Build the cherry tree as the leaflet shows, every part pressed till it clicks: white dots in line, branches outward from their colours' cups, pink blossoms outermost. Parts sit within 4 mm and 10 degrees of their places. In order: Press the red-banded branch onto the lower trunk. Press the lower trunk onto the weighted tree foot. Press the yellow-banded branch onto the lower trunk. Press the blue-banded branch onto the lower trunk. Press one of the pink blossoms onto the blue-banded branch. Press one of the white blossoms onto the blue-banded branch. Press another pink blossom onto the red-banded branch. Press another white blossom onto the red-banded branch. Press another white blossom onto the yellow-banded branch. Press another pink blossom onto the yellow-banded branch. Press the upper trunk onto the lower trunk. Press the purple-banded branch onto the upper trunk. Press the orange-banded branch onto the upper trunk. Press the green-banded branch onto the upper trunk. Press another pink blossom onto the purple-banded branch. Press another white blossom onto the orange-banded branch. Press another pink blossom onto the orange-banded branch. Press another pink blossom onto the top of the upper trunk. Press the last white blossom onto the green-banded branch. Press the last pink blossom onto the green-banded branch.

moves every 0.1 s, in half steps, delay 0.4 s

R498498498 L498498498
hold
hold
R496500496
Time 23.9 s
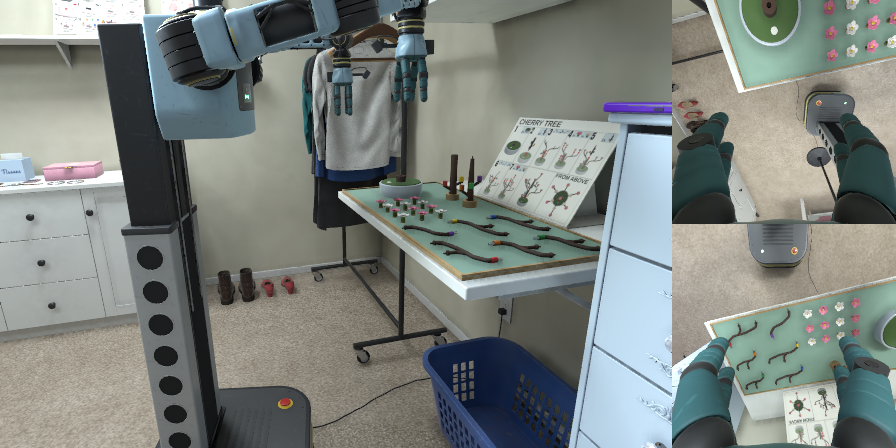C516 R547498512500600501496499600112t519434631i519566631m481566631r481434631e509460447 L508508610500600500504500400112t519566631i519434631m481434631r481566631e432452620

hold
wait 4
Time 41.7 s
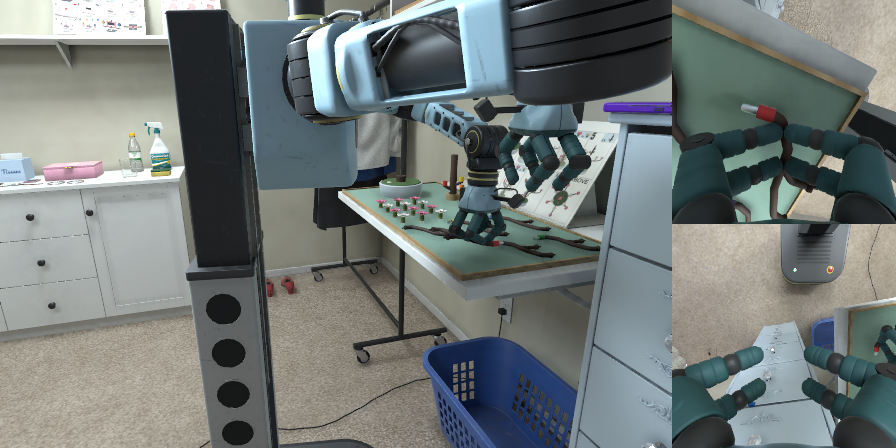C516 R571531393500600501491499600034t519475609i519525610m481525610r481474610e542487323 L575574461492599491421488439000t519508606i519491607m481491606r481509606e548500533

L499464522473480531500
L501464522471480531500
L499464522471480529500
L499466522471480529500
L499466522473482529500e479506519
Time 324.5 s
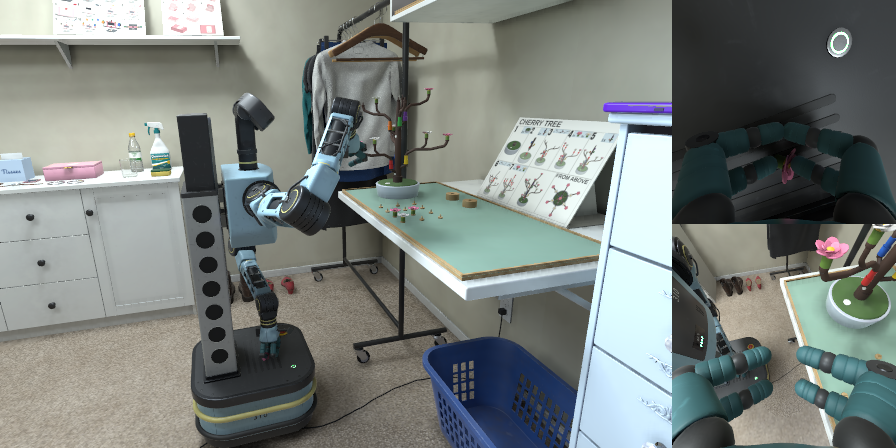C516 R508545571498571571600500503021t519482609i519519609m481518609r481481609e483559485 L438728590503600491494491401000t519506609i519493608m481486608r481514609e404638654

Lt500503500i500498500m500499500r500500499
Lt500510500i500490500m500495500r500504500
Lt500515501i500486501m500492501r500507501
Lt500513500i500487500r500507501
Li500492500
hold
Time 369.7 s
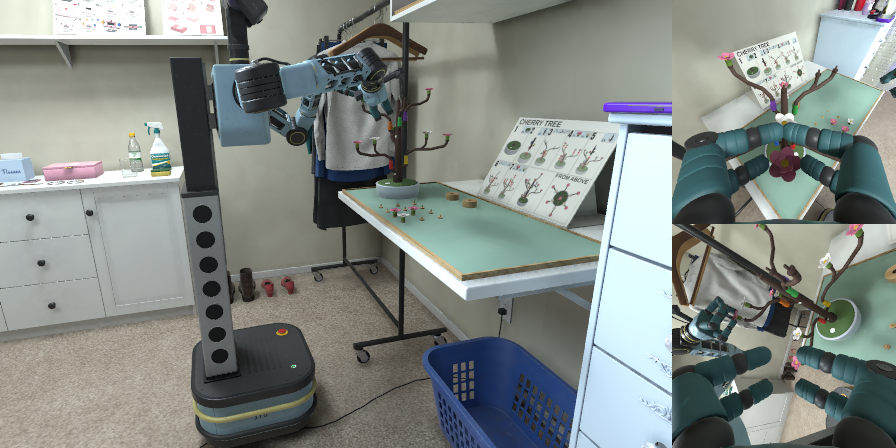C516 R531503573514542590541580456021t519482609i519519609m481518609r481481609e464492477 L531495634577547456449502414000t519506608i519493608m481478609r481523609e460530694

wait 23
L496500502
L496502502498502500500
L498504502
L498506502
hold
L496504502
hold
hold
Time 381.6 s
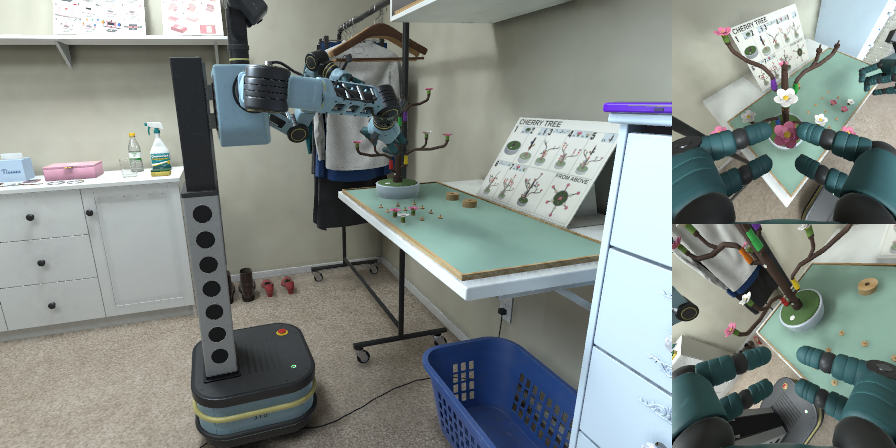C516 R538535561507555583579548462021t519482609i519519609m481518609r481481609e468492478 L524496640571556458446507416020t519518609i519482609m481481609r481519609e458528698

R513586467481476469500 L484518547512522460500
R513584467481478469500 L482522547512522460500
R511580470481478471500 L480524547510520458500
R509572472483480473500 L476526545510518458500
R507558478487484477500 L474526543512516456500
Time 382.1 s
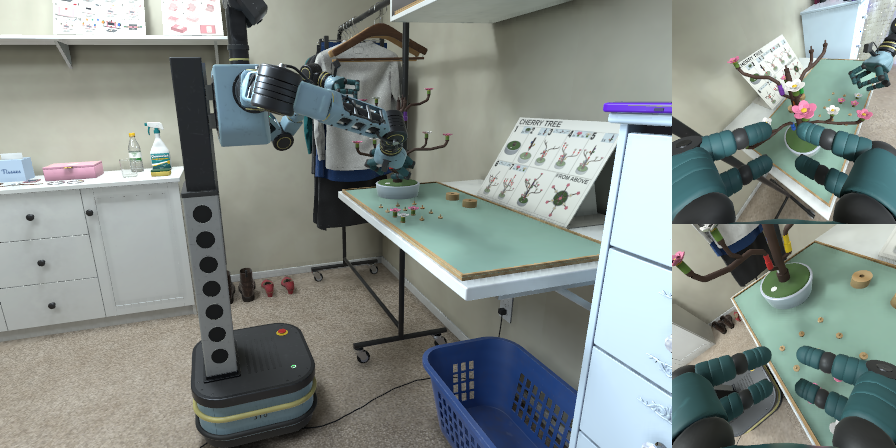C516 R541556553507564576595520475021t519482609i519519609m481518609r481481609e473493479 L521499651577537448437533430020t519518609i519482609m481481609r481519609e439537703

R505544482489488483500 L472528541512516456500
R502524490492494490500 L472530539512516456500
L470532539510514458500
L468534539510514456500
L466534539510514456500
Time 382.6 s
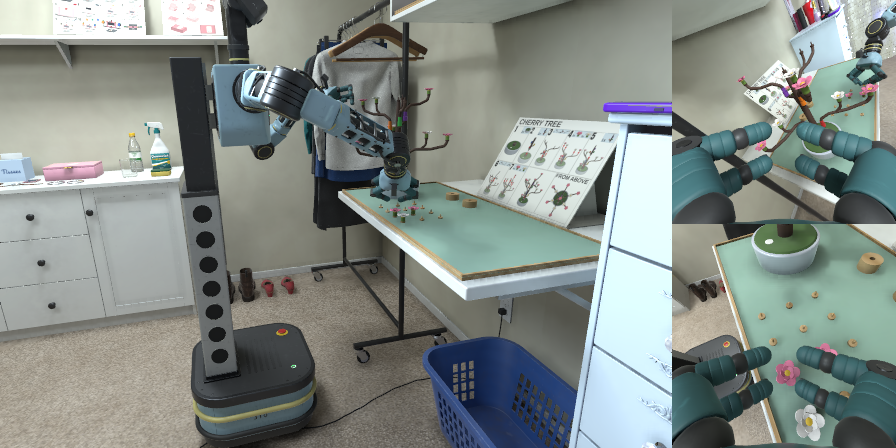C516 R543569548509570571599502486021t519482609i519519609m481518609r481481609e477495481 L516503659578519441442555441020t519518609i519482609m481481609r481519609e418545699

L464534536510514456500
L464534534510512456500
L467534533510512458500
L469530529510512460500
L473526523507510466500
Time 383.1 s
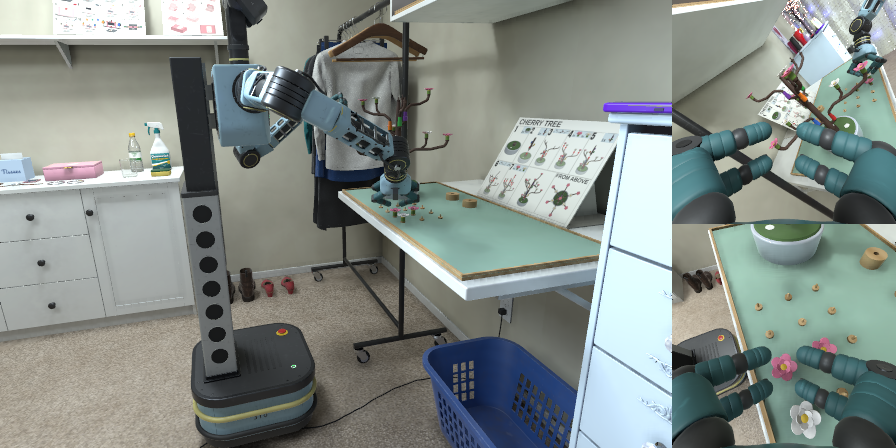C516 R544571547509571570599500487021t519482609i519519609m481518609r481481609e477495481 L510510668574499433457576451020t519518609i519482609m481481609r481519609e407552688

L477518517505508474500
L486510509
hold
L496500500500502498500
L498500500
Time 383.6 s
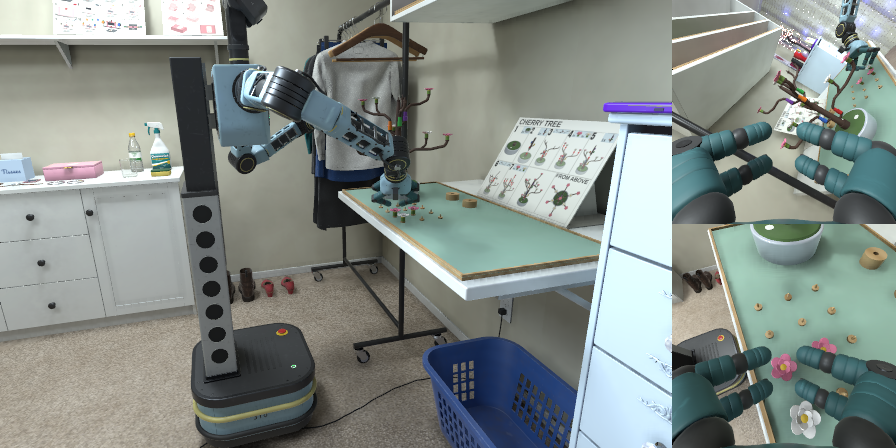C516 R544571548509571570599500487021t519482609i519519609m481518609r481481609e477495481 L503516674567483428478589459020t519518609i519482609m481481609r481519609e405556679

hold
hold
hold
hold
L498500500
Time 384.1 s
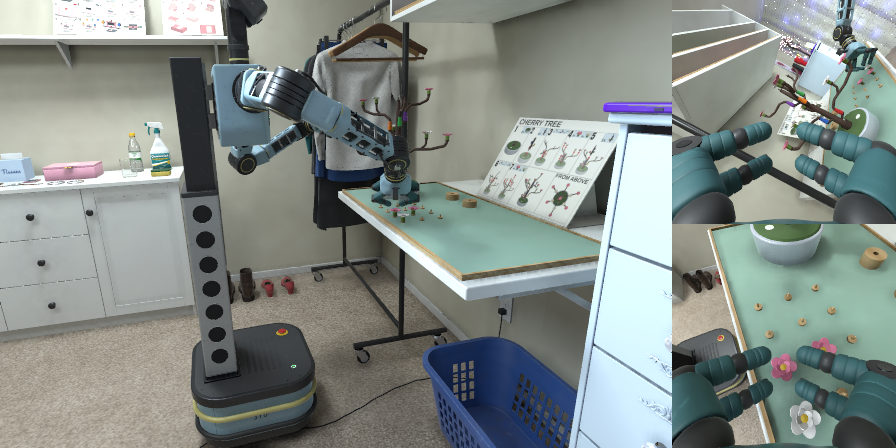C516 R544571548509571570599500487021t519482609i519519609m481518609r481481609e477495481 L503517674566482427479589460020t519518609i519482609m481481609r481519609e406556678

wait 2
R500512504 L498500500
R500524506502500500500
R498534506
R498536506
R498532510
R499526516500500498500
R501514524
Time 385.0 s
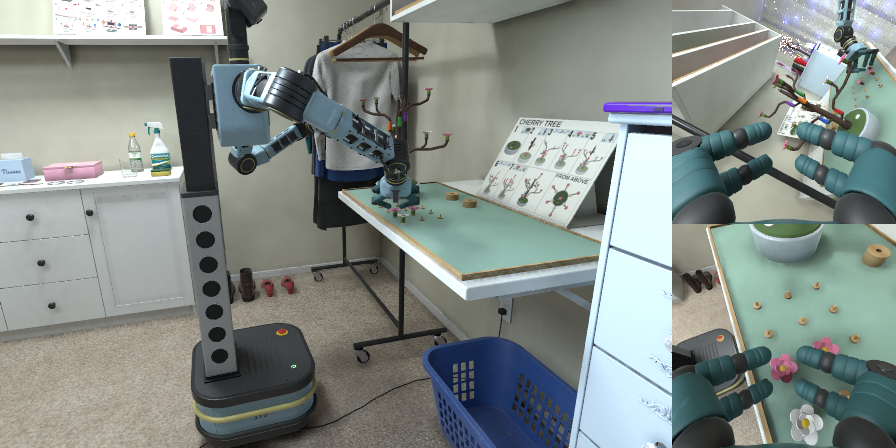C516 R544574548509570570599501487021t519482609i519519609m481518609r481481609e479496482 L503517674566482427479589460020t519518609i519482609m481481609r481519609e406556678

R503506530
R501500524
hold
hold
hold
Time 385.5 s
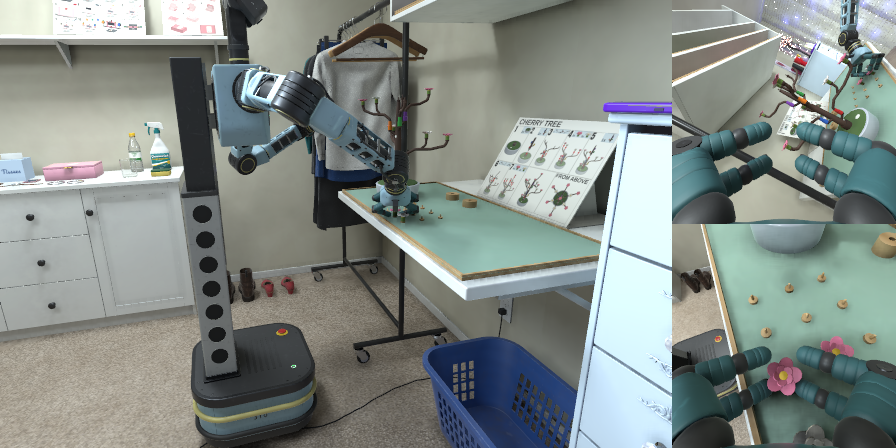C516 R544580553509570571599500487021t519482609i519519609m481518609r481481609e483498484 L503517674566482427479589460020t519518609i519482609m481481609r481519609e406556678

hold
hold
hold
R500498498
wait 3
Rt500505500i500495500m500495500r500505500
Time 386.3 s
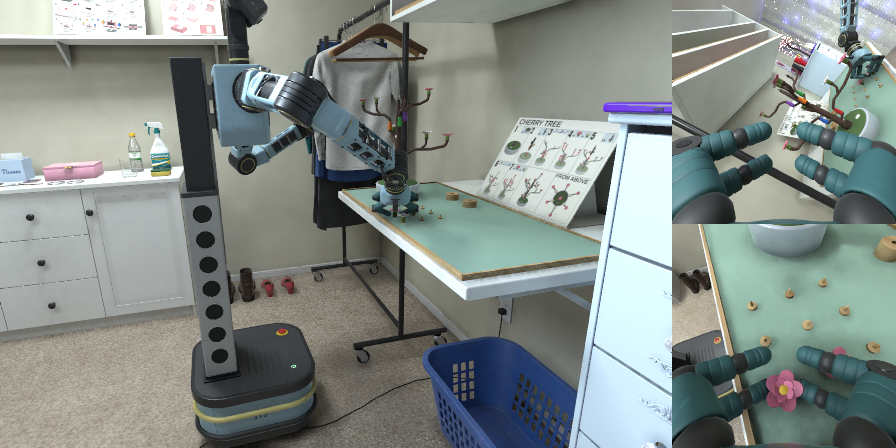C516 R544580553509570571599500487021t519482609i519519609m481518609r481481609e483498484 L503517674566482427479589460020t519518609i519482609m481481609r481519609e406556678

hold
Ri500495500m500495500r500505500
Rt500505500i500495500m500495500r500505500
Rt500505500i500495500m500495500r500505500
Ri500495500m500495500r500499500
Rt500505501i500495500m500501500r500499500
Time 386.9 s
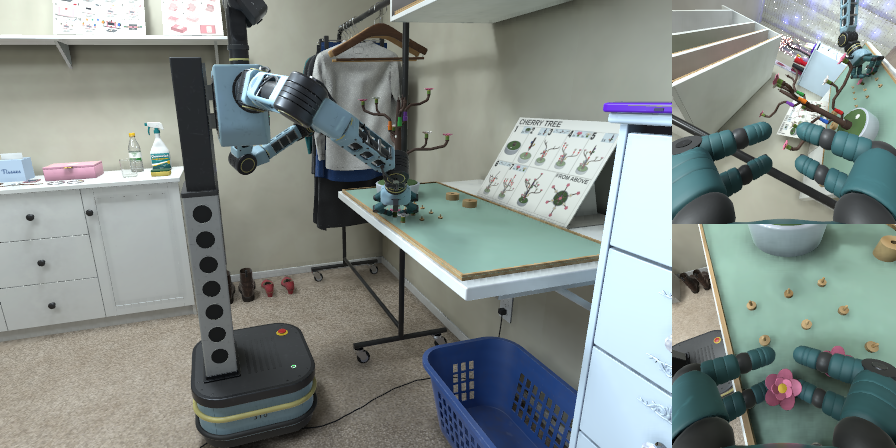C516 R545579553509570571599500487012t519486609i519514609m481514609r481486609e483498484 L503517674566482427479589460020t519518609i519482609m481481609r481519609e406556678

Rt500505500i500495499m500501499
Rt500503500i500497500m500499499r500501499
Rt500500499i500498498m500495498r500504498
Ri500499498m500495498
hold
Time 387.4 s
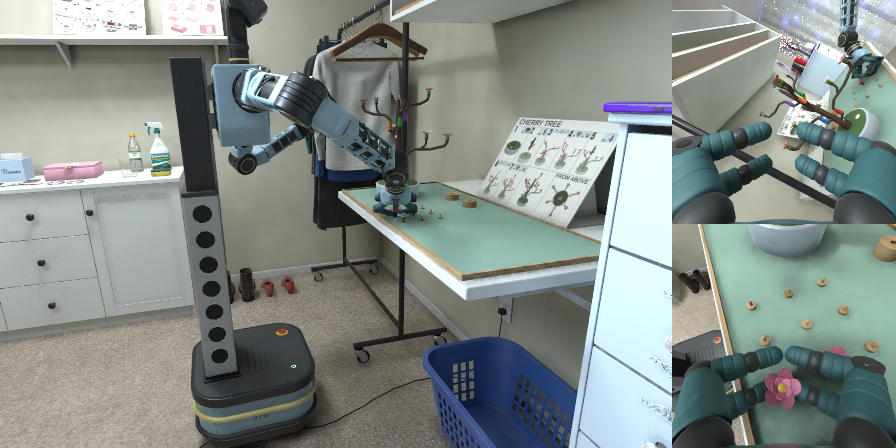C516 R545579553509570571599500487000t519493609i519508609m481512610r481486610e483498484 L503517674566482427479589460020t519518609i519482609m481481609r481519609e406556678

hold
Rt500502498i500497497m500495496r500506496
R498494502t500503497i500494496m500492495r500509495
R498472502t500503497i500494496m500492494r500509494
R498442502t500500499i500499500m500496498r500504498
R496410510t500499501i500501501m500498499r500502499
R493388522
R493378532
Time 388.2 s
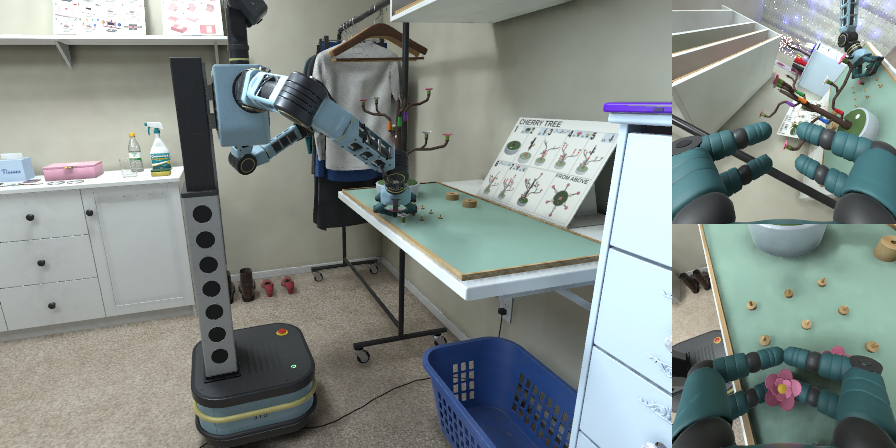C516 R545579553509570571599500487000t519494607i519506607m481510609r481487609e483498484 L503517674566482427479589460020t519518609i519482609m481481609r481519609e406556678

R492374538t500501499i500499498m500496497r500504497
R490374542t500503498i500496497m500493496r500507496
R490374546502498498500t500504497i500494495m500491494r500509494
R490376548t500502499i500496498m500494496r500506496
R490376550t500499501i500501501m500498499r500502499
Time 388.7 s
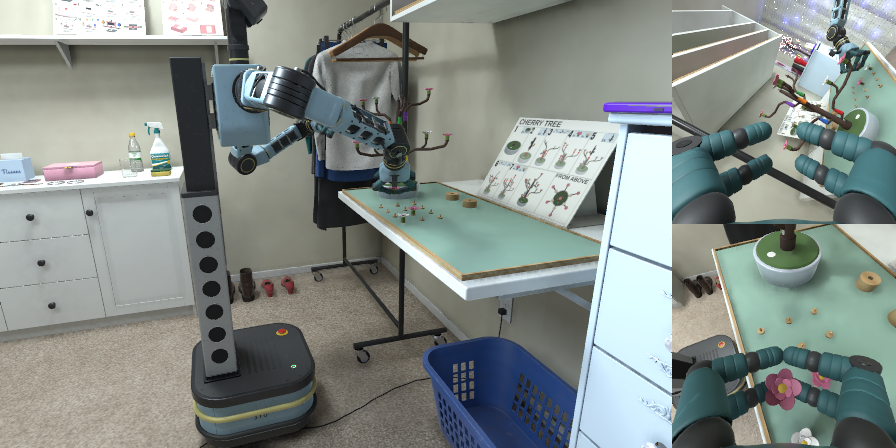C516 R544556558510570570599500486000t519492608i519507608m481510609r481487609e476494481 L503517674566482427479589460020t519518609i519482609m481481609r481519609e406556678

R490378554500500500500i500501501
R490378556500500498500
R491380560r500503498
R493382564t500502498i500497498m500494496r500506496e549476528
R499388572500500498500t500504497i500494496m500492494r500509494e560468537
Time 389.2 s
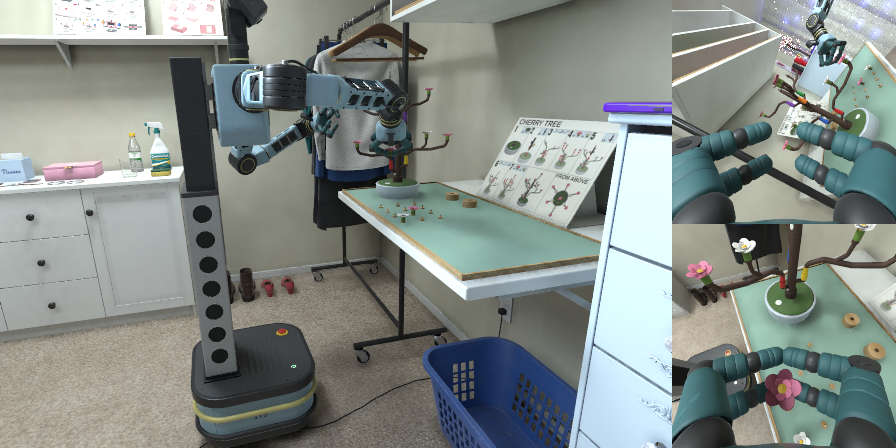C516 R542529568510570570599499487000t519493608i519507608m481510609r481487609e477491481 L503517674566482427479589460020t519518609i519482609m481481609r481519609e406556678

R503394578
R508404588t500501500i500499500m500496498r500504498
R514414597t500499501i500501501m500498499r500502499
R523428607
R531446613502500500500e572458589
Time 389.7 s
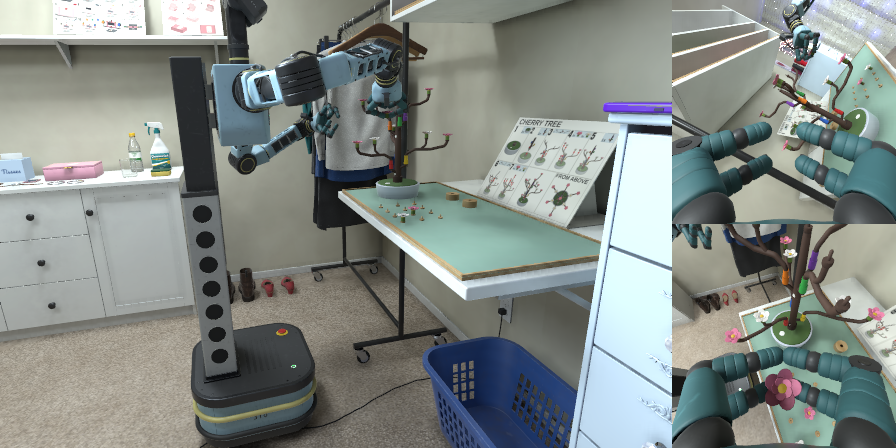C516 R542504582511571570599497487000t519494607i519505607m481510609r481487609e488486487 L503517674566482427479589460020t519518609i519482609m481481609r481519609e406556678

R541466618i500500499r500503498
R545482618502500500500t500502498i500497497m500494496r500506496
R547498612t500504497i500494495m500492494r500508494
R544514602502500500500r500509494
R533528574502502500500t500501500i500499500m500496498r500504498
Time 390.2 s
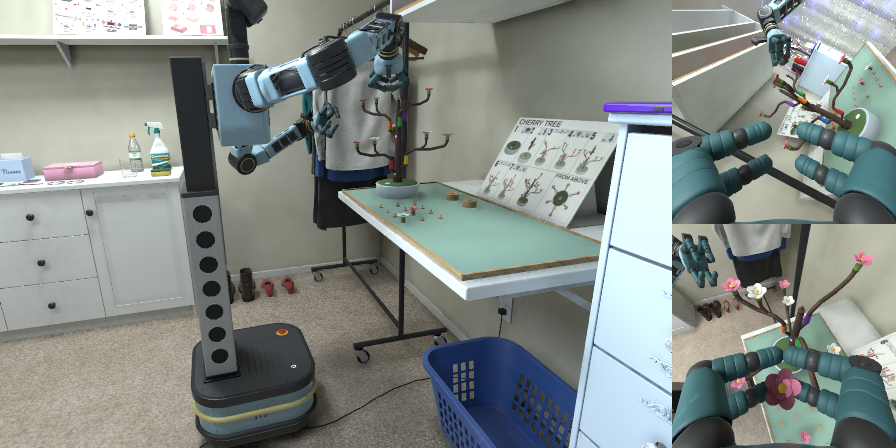C516 R546490602510571570599498487000t519492609i519507608m481510609r481487609e505477505 L503517674566482427479589460020t519518609i519482609m481481609r481519609e406556678

R520534545t500499501i500501501m500498499r500502499
R509528518i500502501
Rt500499500i500501500
hold
Rt500502498i500497497m500494496r500506496
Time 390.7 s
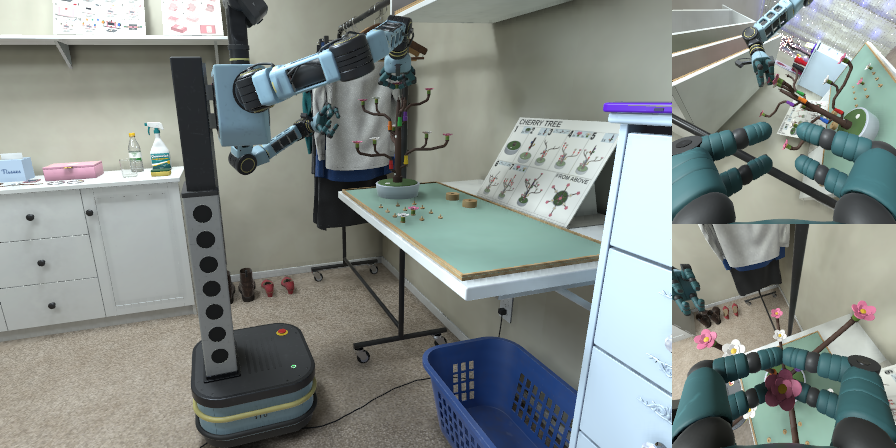C516 R556492624509571570599500488000t519493608i519506607m481510609r481487609e514475523 L503517674566482427479589459020t519518609i519482609m481481609r481519609e406556678

Rt500504497i500494496m500492494r500509494
hold
R498504496t500502499i500497499m500494496r500506496
R498510494502500502500t500499501i500501501m500498499r500502499
R498512494
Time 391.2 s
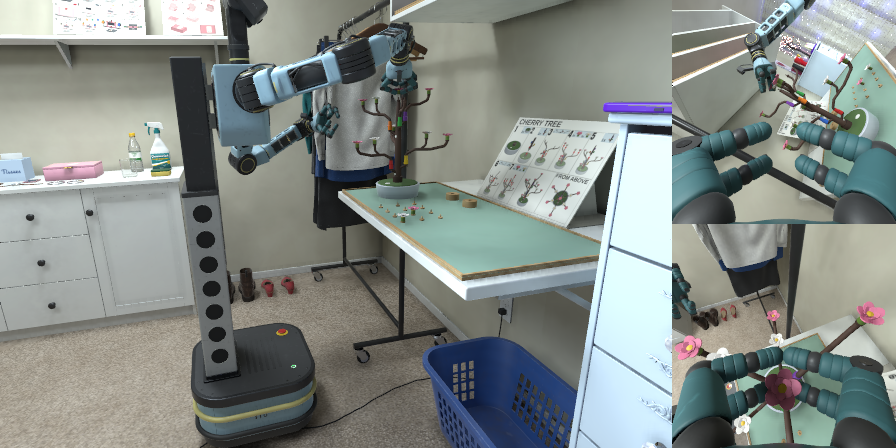C516 R557494626510571570599499487000t519493607i519505606m481510609r481487609e514476524 L503517674566482427479589460020t519518609i519482609m481481609r481519609e406556678

R498512496i500501501
R498510498
R498510498t500502498i500497498m500494496r500506496
R498508498t500504497i500494496m500492494r500509494
Re498496498
Rt500501500i500499500m500496498r500504498
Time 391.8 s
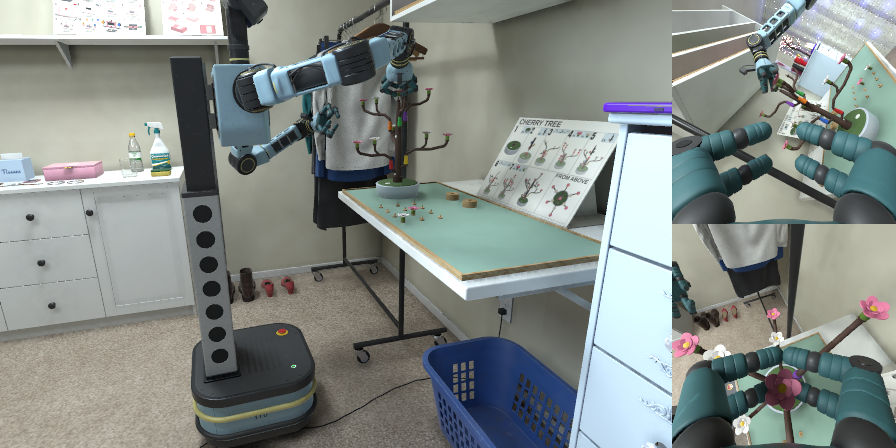C516 R557496625509570571599500487000t519492608i519507608m481510609r481487609e514478522 L503517674566482427479589460020t519518609i519482609m481481609r481519609e406556678

Rt500499501i500501501m500498499r500502499
Ri500502501
Rt500499500i500501500
Rt500498500i500502500m500499499r500501499
R496502498t500495500i500506500m500503499r500499499
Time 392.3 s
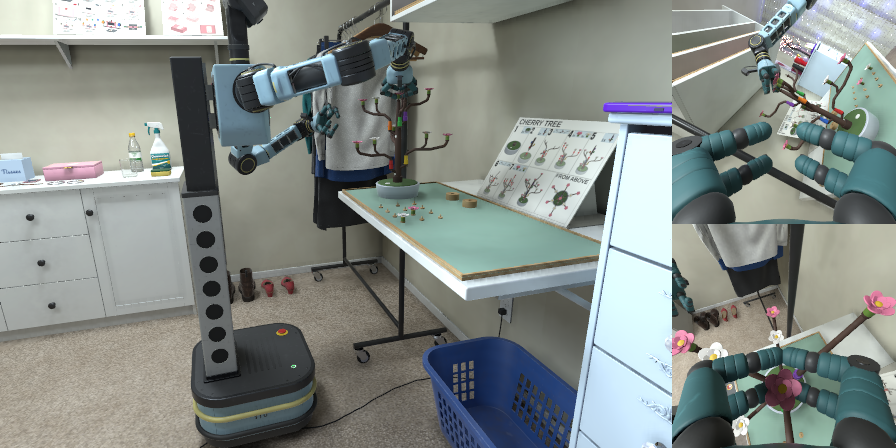C516 R557498625509570571599500487000t519492608i519507608m481510609r481487609e514478522 L503517674566482427479589460020t519518609i519482609m481481609r481519609e406556678

R495502486t500493501i500508501m500505500r500498500
R491502474t500494501i500507501m500505500r500498500
R490500464i500505501 L498498498
R492500464498500500500
R493504474
R497512488
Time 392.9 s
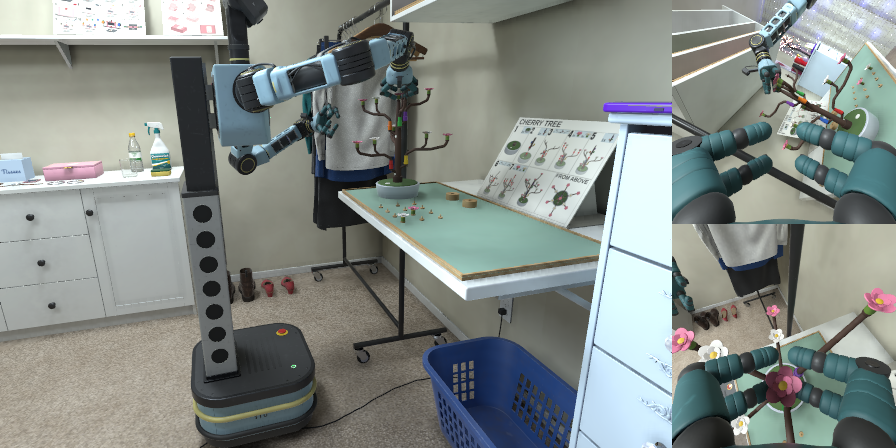C516 R556498623509570571599500487012t519486609i519513609m481514609r481485609e513478520 L503517674566482427479589460020t519518609i519482609m481481609r481519609e406556678

R496518496
R498522498
R498522498
R500518500t500499501
R500504498
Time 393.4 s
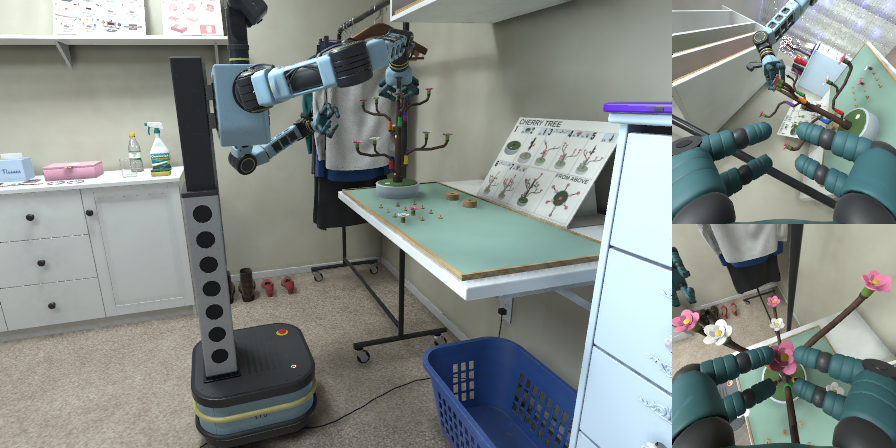C516 R555499618510570570599500487015t519485609i519516609m481516609r481484609e512479516 L503517674566482427479589460020t519518609i519482609m481481609r481519609e406556678

R500492500
R501490514t500498502i500499502
R503490528
R500494536i500499500
R501494534t500501500
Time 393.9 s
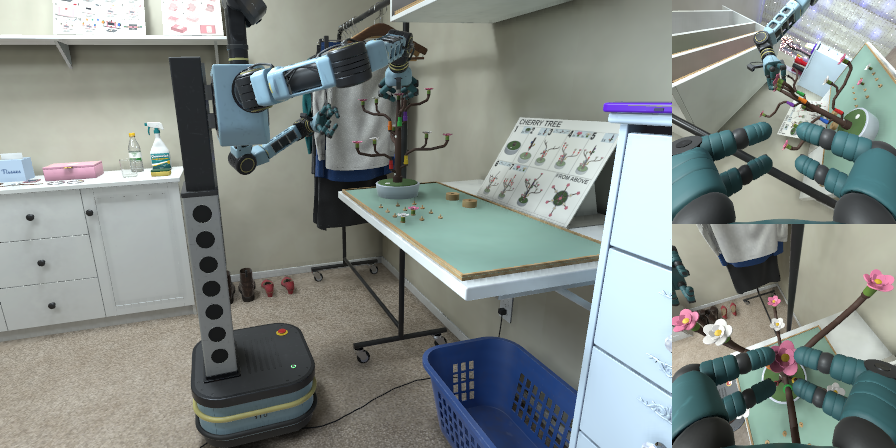C516 R555499619509571570599500487016t519484609i519516609m481516609r481484609e512479516 L503517674566482427479589460020t519518609i519482609m481481609r481519609e406556678

R499492522t500501499i500500499
R500486508
hold
R498490498
Rm500499499
